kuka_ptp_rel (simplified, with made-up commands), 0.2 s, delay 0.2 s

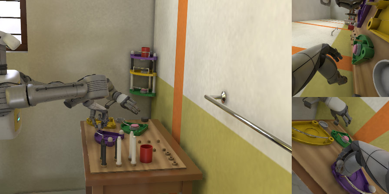R joints 98 19 -93 115 51 -79 111, 520 174 59, 0 0 -100, 97 26 0, 13, tips 16 36 133, 26 65 135, 6 66 135, -11 47 60. L joints 38 64 -26 88 128 -41 -103, 753 334 90, 75 -31 -58, 5 90 -43, 64, tips 12 -11 134, 26 -91 136, 7 -90 136, -11 -43 72. Torso joints 557. Base. Camera 364 -1765 663, 20 95 -22, 98 -20 3

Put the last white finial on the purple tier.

R: PTP_REL {A1 -0.38, A2 -0.28, A3 -0.30, A4 -0.15, A5 -0.50, A6 -0.01, A7 0.20}
R: GRIP(0.0)
R: SET_thumb({thumb_x -1.0, thumb_y 0.1, thumb_z 0.0})
L: GRIP(63.8)
